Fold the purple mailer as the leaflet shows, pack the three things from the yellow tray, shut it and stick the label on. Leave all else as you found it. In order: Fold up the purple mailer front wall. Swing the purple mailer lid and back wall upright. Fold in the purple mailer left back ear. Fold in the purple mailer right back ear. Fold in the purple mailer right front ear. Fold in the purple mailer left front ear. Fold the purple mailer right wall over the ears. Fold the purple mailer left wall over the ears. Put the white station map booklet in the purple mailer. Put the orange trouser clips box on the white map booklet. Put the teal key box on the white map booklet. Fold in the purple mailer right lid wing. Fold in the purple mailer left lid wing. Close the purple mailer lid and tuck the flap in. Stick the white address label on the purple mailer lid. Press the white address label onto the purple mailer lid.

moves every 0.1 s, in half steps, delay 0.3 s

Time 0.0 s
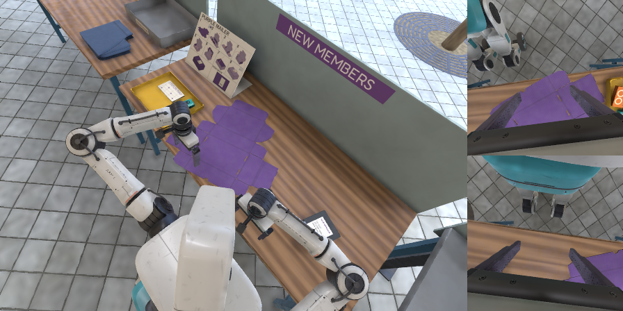C560 R535724299500600500435500576128e592667251 L470716369500600500435500576128e400659343

hold
L502500501
L507502504501502498500
L519504509504504493500
L533504513508508485500
L547502518511510480500
L561500524514512475500e499536519
L577494528518516470500e503546524
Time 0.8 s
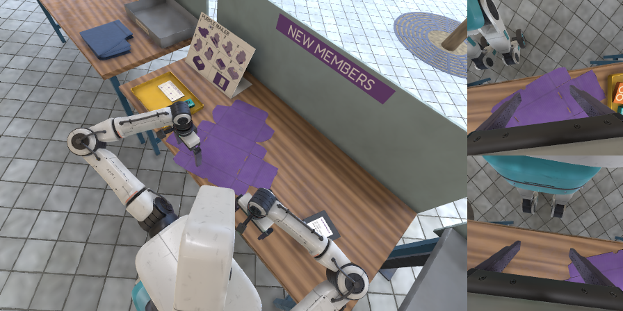C560 R535724299500600500435500576128e592667251 L473716371504600502436501577128e400659344

L594484529523520464500e506552527
L608470533529522458500e508554527
L620450540535524450500e512556526
L629426548544528445500e517562528
L627402557555528446500e523556529
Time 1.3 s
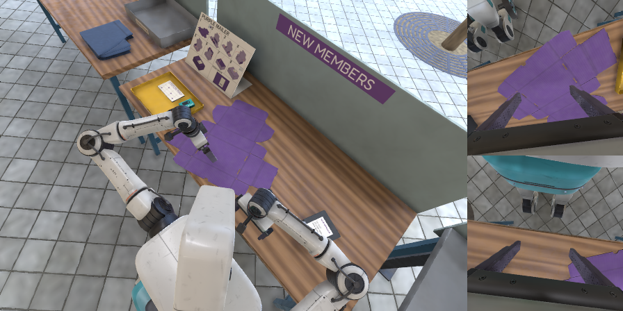C560 R535724299500600500435500576128e592667251 L494714378533593516450503586128e401670349

L618380555562528449500e527546528
L610362541568528449500e531540526
Re500500500 L602342522575528451500e537530527
L592332500583526455500e542520529
L579324485592522459500e544510529
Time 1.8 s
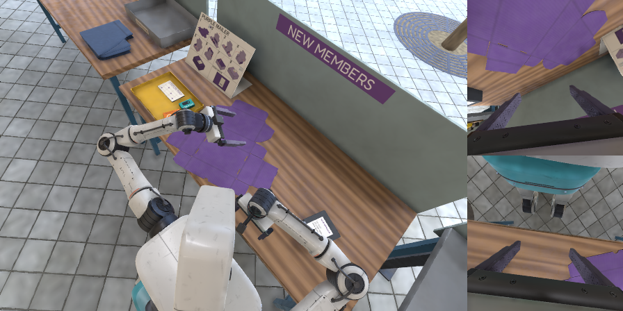C560 R535724299500600500435500576128e592667251 L527689391577552537471478593128e407686358

L556348479590516467500e540500522
L537374483589508478500e525490516
L525394484590500486500e520484513
Re498500501 L520410477591496490500e519480509
Re499500498 L522424467592496494500e517478508
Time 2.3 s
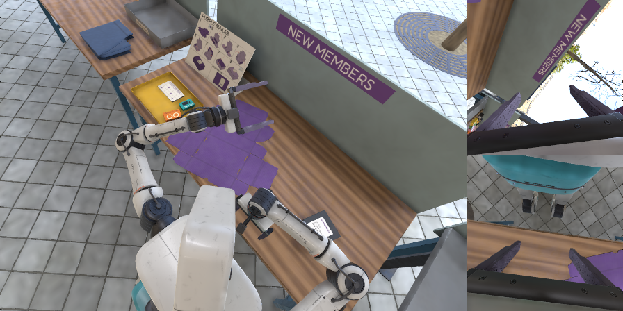C560 R535724299500600500435500576128e592667251 L547647389593491535471424558128e419692365

L523438456593496498500e516476506
L522454448594494500500e518472505
L523472443592494502500
L522490441591494505500
L524504445588496508500
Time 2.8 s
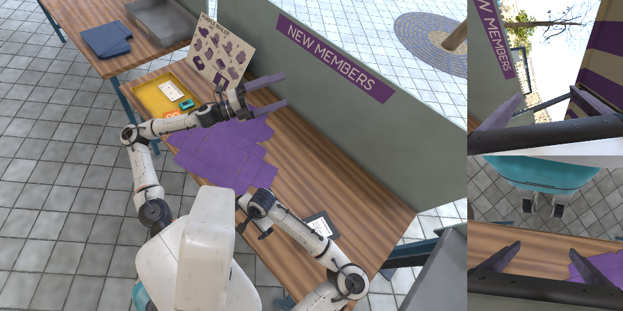C560 R535724299500600500435500576128e592666251 L554625380591462515465409478128e425686368

L523520450584496509500
L519532459580496510500
L518542470577496513500
L513548480571496515500
L509552487565498514500e500474494
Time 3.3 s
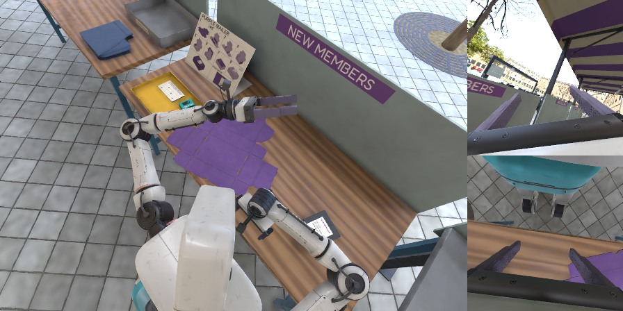C560 R535724299500600500435500576128e592666251 L560626365593467487472456415128e427677368

L507550496558498514500e498474492
L503546503552498514500e498476492
L500544508544498514500e496480493
L497540511537498512500e496486495
L497532511530500510500e498484494
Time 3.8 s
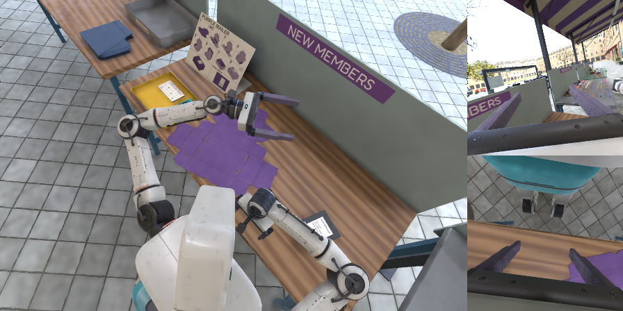C560 R535724299500600500435500576128e592666251 L563639361597492475477513404128e428670367

L497524511521500508500
L498516507514500506500
L499508502507500504500
hold
L500500500
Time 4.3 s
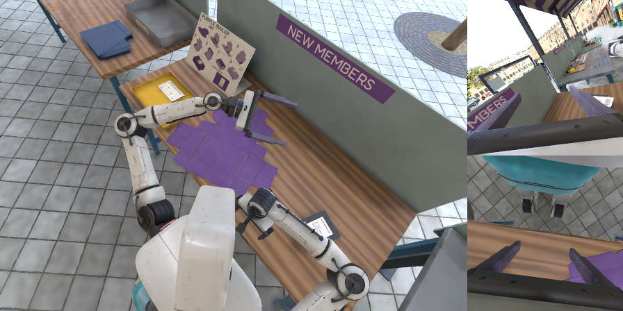C560 R535724299500600500435500576128e592666251 L562648364597508476475538411128e427666365

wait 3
R504500505502500499500
R509498516506500500500
R515494531513502500500
R524490545518504499500
R531486558524502497500
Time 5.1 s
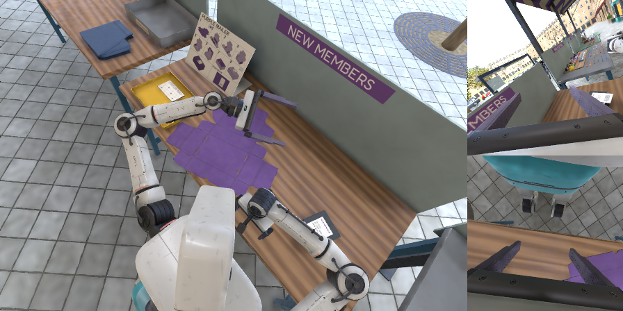C560 R535724300500600501434500576128e592666251 L562649364597510476474540412128e427666365

R544478571532502495500
R557468581537504491500
R569456588540502488500e515490473
R582442595546502485500e517488466
R596426595551500481500e518492463
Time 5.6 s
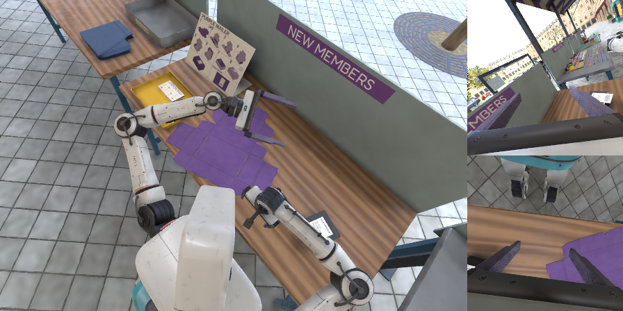C560 R543720313502598520436486575128e595667248 L562649364597510476474540412128e427666365

R608406591553498474500e520494461
R620386584554498465500e519494459
R630368573554496457500e520494453
R633350557553492447500e520496448
R632334537551488433500e521498444
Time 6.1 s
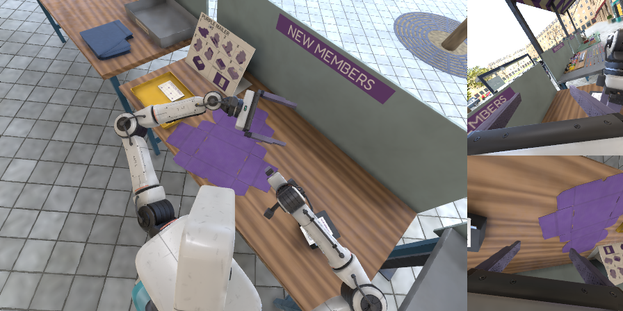C560 R567702339517579559432466565128e599664239 L562649364597510476474540412128e427666365

R625322514545488420500e520500440
R611318488537488404500
R592322467528490388500
R567340451519494378500
R541368442508500377500e511512438
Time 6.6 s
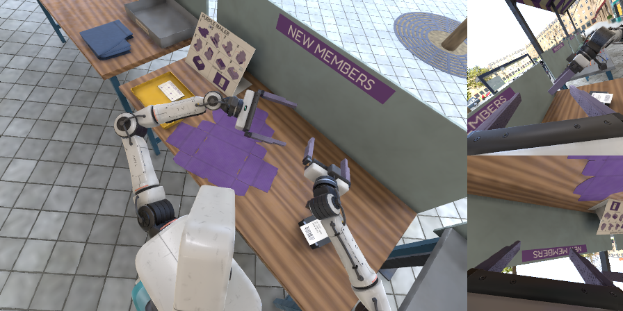C560 R603660351539526588411484544128e604663225 L562649364597510476474540412128e427666365

R522398439500506377500e509516439
R510424441494510379500e506514442
R502448443491514382500
R497472447489518384500
R494496450486518387500
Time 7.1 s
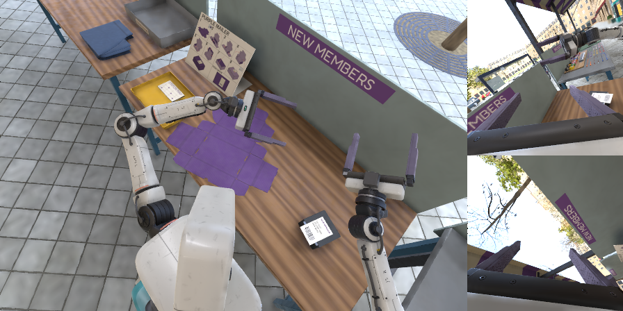C560 R619621338531472591443571541128e607665207 L562649364597510476474540412128e427666365

R497514453483518392500
R502528456482518397500
R505542459480518404500e495518456
R512552461479516408500e492510457
R514556461479512414500
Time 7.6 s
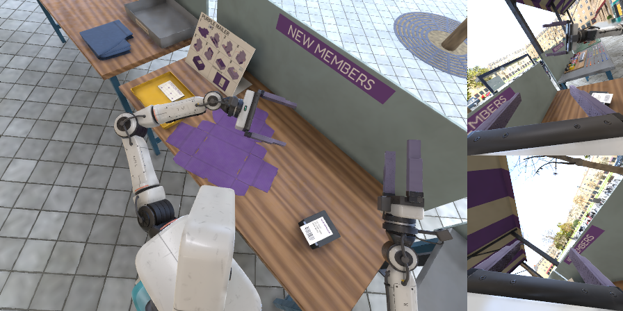C560 R619615324507463593545584530128e607667192 L562649364597510476474540412128e427666365

R518562463478512423500
R523562464478510431500
R523560466478506438500
R526556467480506445500
R525550470483504455500
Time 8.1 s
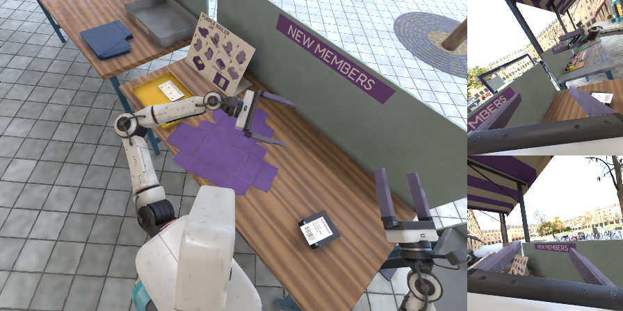C560 R622630313497483598597523507128e605671180 L562649364597510476474540412128e427666365

R520544475484504465500
R517536480486502473500
R512524484490500480500
R509516489494502487500
hold
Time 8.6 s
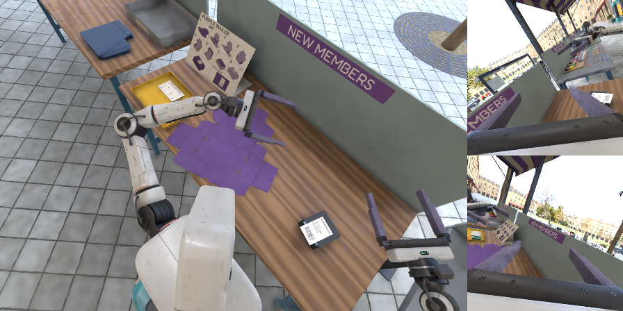C560 R629644304498502600597475502128e603674174 L562649364597510476474540412128e427666365

hold
R500500500
R500500500
R500498500 L500498500
R500488500e498482501 L500488500e498488501
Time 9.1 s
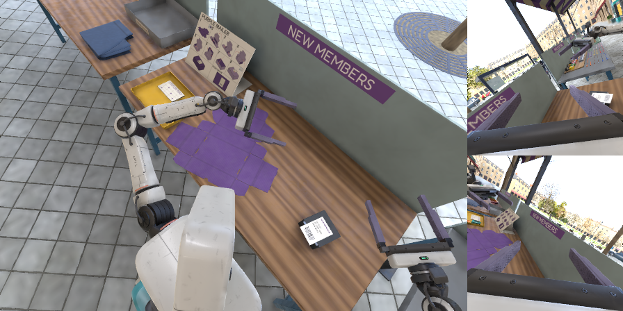C560 R631648301500507600594465503128e602675172 L562649364597510476474540412128e427666365

R500474500e498468499 L500474500e498474501
R498464501e500462500 L500466500e498464501
R500470500e500468500 L500470500e498468501
R500482500e500480500 L500482500e498482499
hold
hold
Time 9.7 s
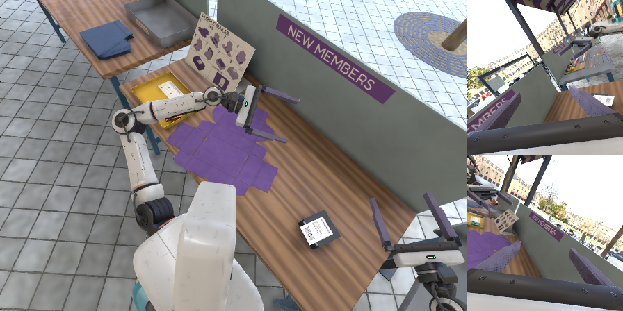C560 R630643302500507600594465503128e602669172 L562644364597510476474540412128e427661365

hold
hold
B500500502
B500500507
R500500500 B500500514
B500500522
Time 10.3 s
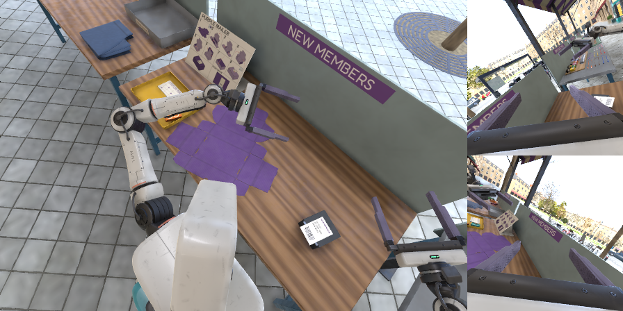C560 R630641302500507600594465503128e602667172 L562641364597510476474540412128e427658365

L499500502 B500500529
R499500502 B500500535
B500500542
L498500501 B500500548
B500500553
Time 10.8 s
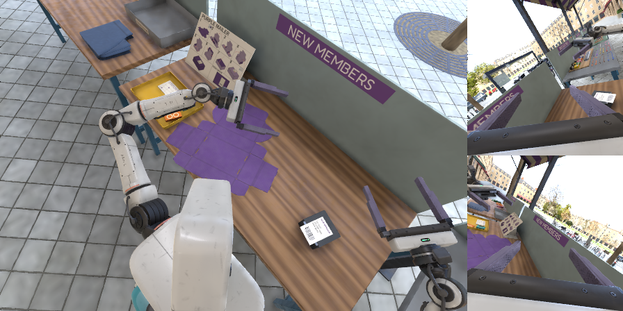C560 R625641313492507599593465510128e607667180 L552641370598510484481540410128e419658361

R500500500500498500500 B500500558
L500500500500498500500 B500500564
R499500502 B500500568
B500500572
B500500575
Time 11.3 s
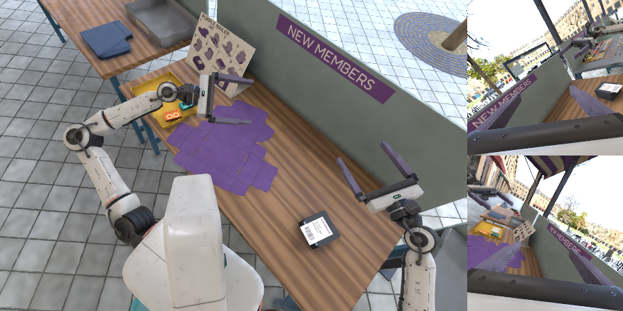C560 R608641340471507595589466530128e616667204 L525641381599510504500540408128e397658346

B500500578
B500500580
B500500581
B500500582
L499500498 B500500582
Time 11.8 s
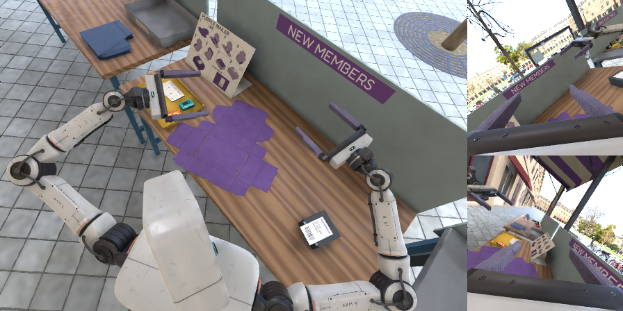C560 R575641371445507583577466554128e622667243 L484641387594510533527540412128e372658318

B500500582
L500500500 B500500581
B500500579
B500500577
B500500574
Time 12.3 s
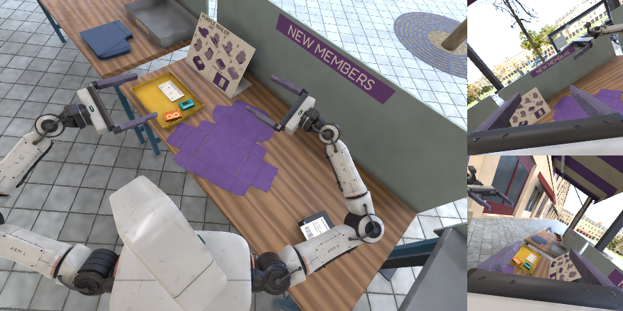C560 R530641393422507562556466575128e615667286 L439641379579510561553540425128e354659278

B500500570
B500500566
B500500562
B500500557
B500500551
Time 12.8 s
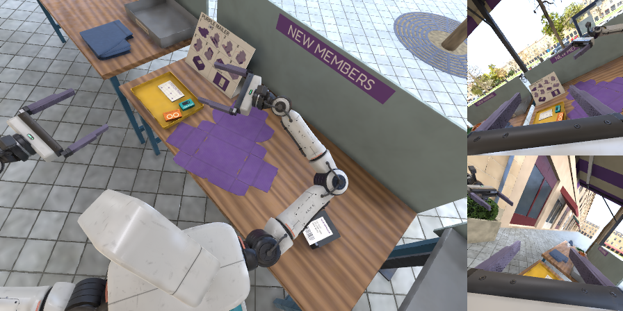C560 R486641400407508537533466588128e596667322 L402641360558510581572540443128e349658239

R502500499 B500500546
L502500501 B500500540
R502500501 B500500533
B500500526
L501500502 B500500519
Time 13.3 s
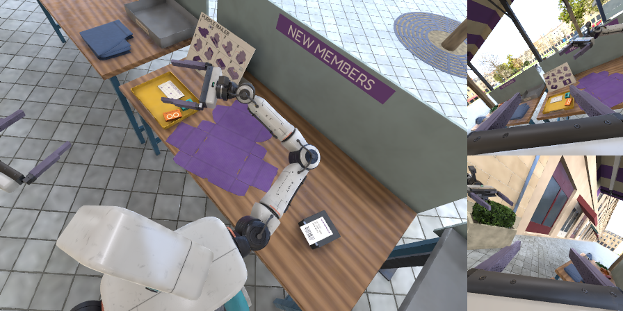C560 R454641397402508518514466593128e577667343 L380641341541510591582540459128e353658211

R502500499 B500500512
R502500501500502500500 L501500502500502500500
B505500501
L501500502500500500500 B516500500
L499502502 B529500500
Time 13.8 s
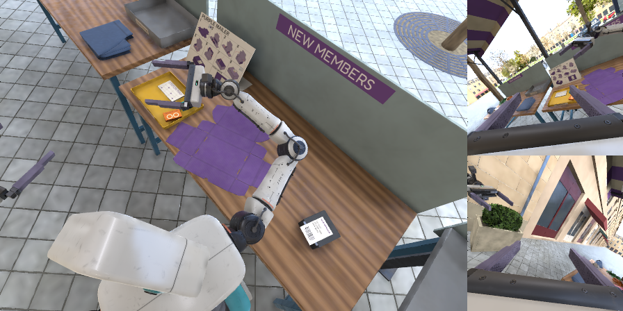C560 R442641394401508510507466594128e568667352 L372641333534510594585540465128e356658199

R497504503 B540500499
B548500500
B555500500
B561500500
B563500499
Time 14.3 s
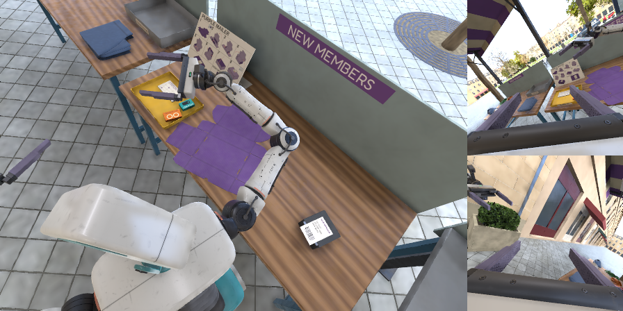C560 R435641406401507511508465593128e562667361 L365641345534510593585540465128e350658208

B563500500
B561500500
B556500500
B548500500
B539500500
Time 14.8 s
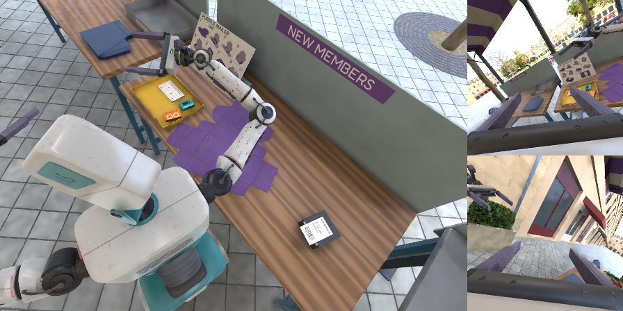C560 R416641434401508511508465594128e543667388 L346641373534510593585540465128e331658236

L501498498 B529500499
B518500499
hold
B500500495
B499500487
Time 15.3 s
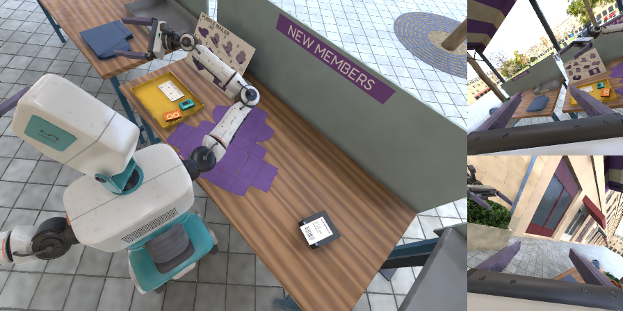C560 R403641453401508511508466594128e529667409 L333642392535510593585540464128e317658257

B500500477
L501502504 B501500468
R502500499 B501500460
R502500501 B500500453
R502500501 B500500446
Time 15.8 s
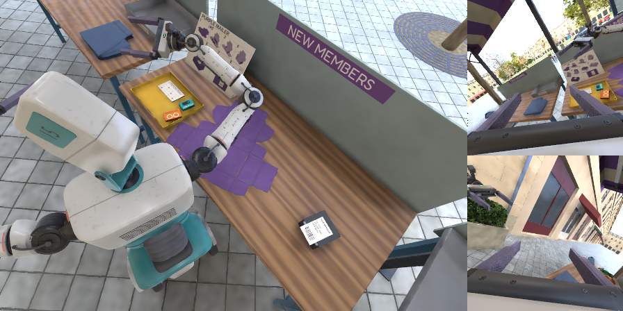C560 R410641455402508516513465593128e532667407 L337641398539510591583540460128e314658263

B500500439
L501500502 B500500434
B500500429
R502500499 L502498499 B500500425
B500500422
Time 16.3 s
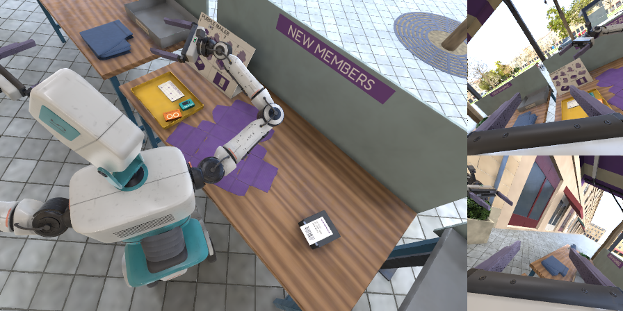C560 R443641459407507536532465588128e551667388 L360642418557510582573540444128e310658289

B500500421
B500500420
B500500421
B500500422
B500500424
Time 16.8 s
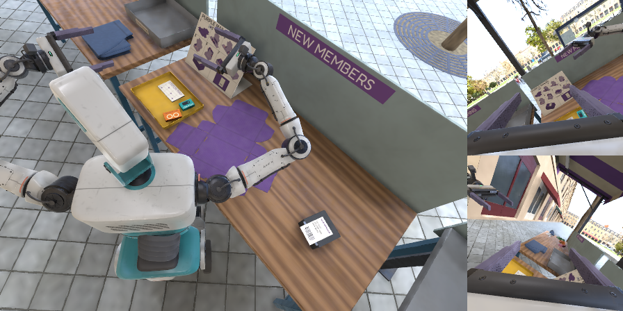C560 R489641452422507562556465575128e571667353 L398641437578510561553540425128e312658328

B500500428
B500500432
B500500437
R498500501 B500500443
L498500501 B500500451
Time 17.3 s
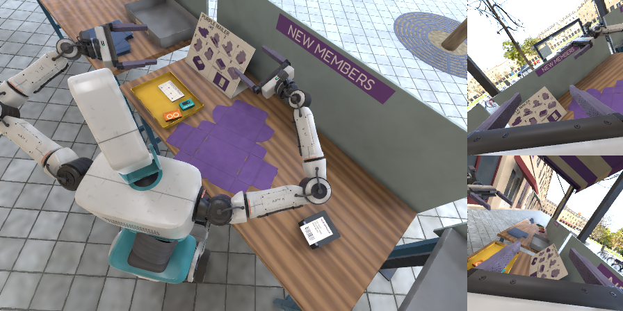C560 R531641433443507582575465556128e581667314 L439641445593510536530540413128e326658366

B500500458
B500500466
R498500501 L498500501 B500500474
R499500502 B500500483
R497500503 L496500501 B500500492
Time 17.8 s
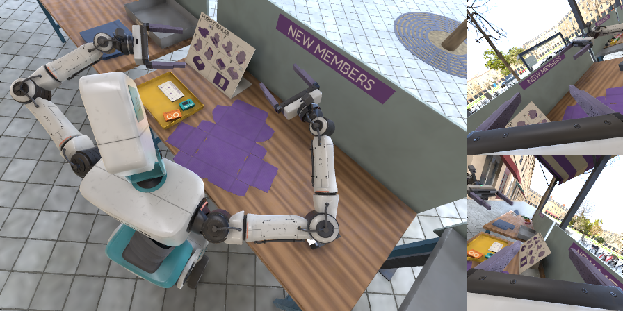C560 R555641413460507591585465540128e581667285 L467641443598510517512540409128e342658389

hold
hold
hold
hold
hold
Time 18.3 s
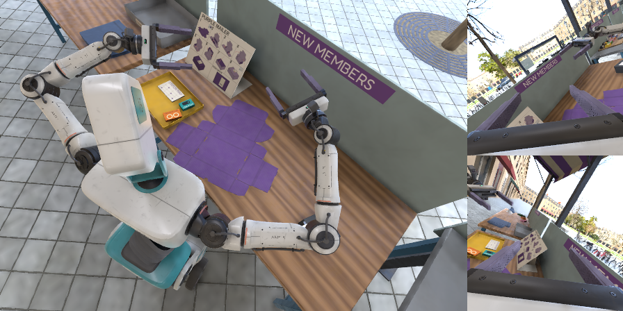C560 R559641409464508593586465537128e580667278 L473641442599510513508540409128e346658395

Le502512506
Le503522512
Le504526513
Le504526513
Le503526512
Le505522511
Le505524511
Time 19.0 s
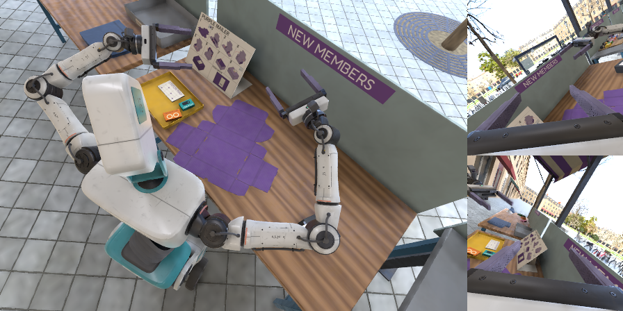C560 R559641409464508593586465537128e580667278 L473641443599510513508540409128e347662397

Le508526512
Le507524510
Le510524512
Le513530515
Le510528512
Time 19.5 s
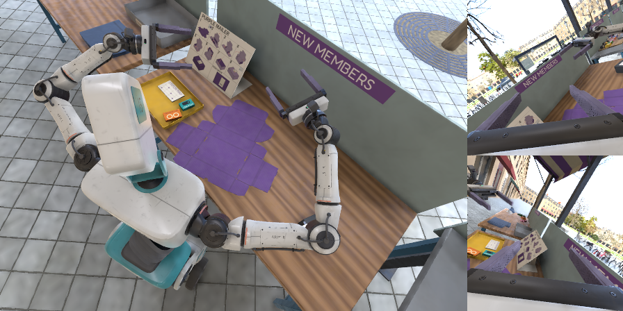C560 R559641409464507593586465537128e580667278 L473641442599510513508540409128e348669400

R500504500500500500472 L501504498501500502460e512522511
R491534496493494496500 L514532469500502515460e506514507
R477572492481488493500 L529574435500502529460
R472592489477486492500 L534596417500502537460
R471598488477486492500 L534600415500504542471
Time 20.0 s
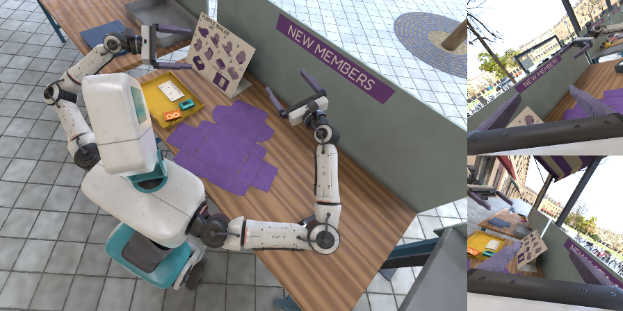C560 R559641409464508593586465537128e580667278 L473642442599510513508540409128e351676403

R471598488476486490500 L534598415500504542500
R471596488476486490500 L534598415500502542500
R471594488477486492500 L531598414500502542500e553462524
R473596487475484493500 L532596416500504542500
R473596485476484490500e500496521 L530596416500504542500
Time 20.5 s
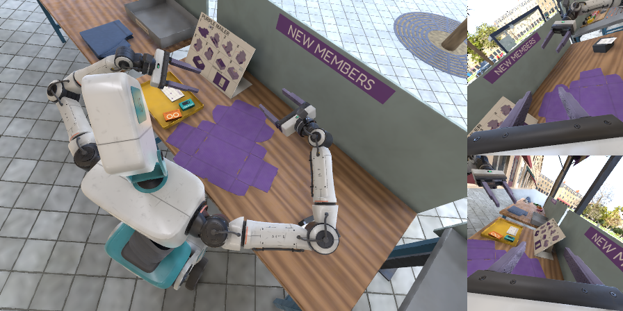C560 R552665406454528584578468553100e580670278 L482666421590542511492540409070e355673405

R473596487476486490500 L529596414500504542500
R473592485476486490500 L529594414500504542500
R473594485476486490500 L529594414499502540500
R473596485477486492500 L527594415499502540500
R475594484477486492500 L525592416499504540500e640472488
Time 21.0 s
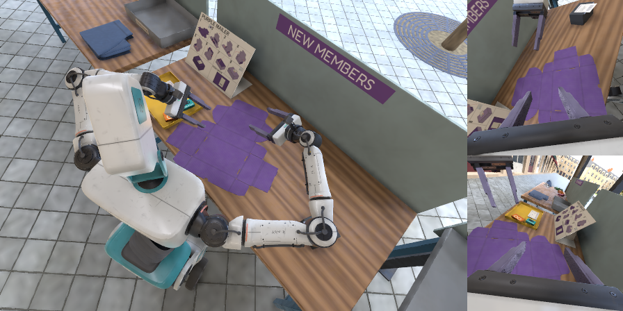C560 R544691403447549569567476570100e580671282 L490693398567574509475534409070e376663413

R475592486476486490500 L527590415499504540500
R475592484476486490500 L527590415499504540500
R475592484477486492500e494504550 L527590415499504540500
R477592484477486492500e492504550 L525586416501504539500
R482566489483490492500 L517564437500502529500
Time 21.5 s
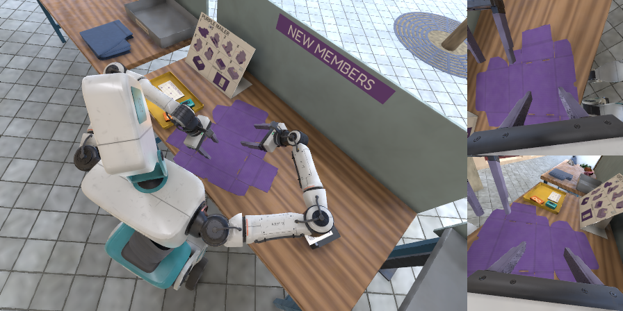C560 R537717399443567548555488582100e580673291 L498719374534594508461521410070e413655412

R491536492490494495500 L508534464500502515500
R498512499 L504512486
R498502501 L503504495500500500500
hold
hold
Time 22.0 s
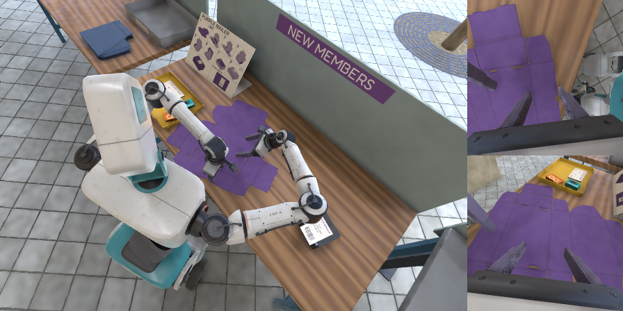C560 R532737395444578529546500589100e579674302 L503738356504600508455509411070e443660399

R498526499 L498524499
R495550497 L494546495
R497550497 L496546495
R499536498 L500532500
R500530500 L501520502
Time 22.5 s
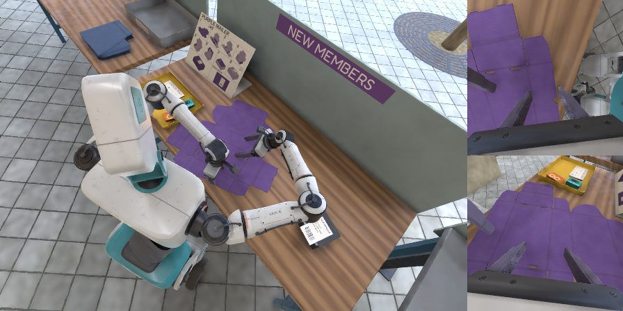C560 R531738395444578529546500589100e579675302 L503739356504600508455509411070e444661399

R500536500 L501510504
R500538500 L505508511
L510508520
L514506527
L516504533
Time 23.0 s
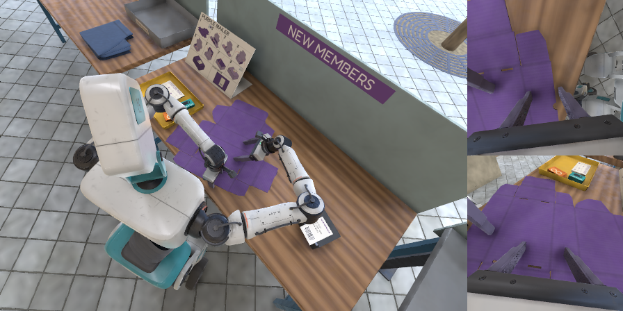C560 R531746395443577529545500589100e579679303 L502747355504600508455509411070e445665399

L513496532
L514486533
R496538495497498497500 L518472532
L518462532
L521460536505498496507
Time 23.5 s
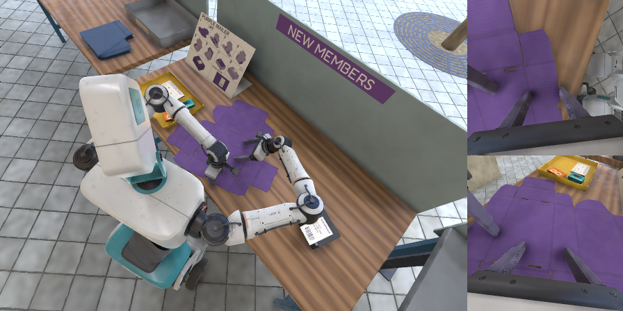C560 R531746395443576530546500589100e579679303 L504748358503600506454506411073e444666400

L518468534
L489500478
R495538491 L470528440
L479540456
L498538494
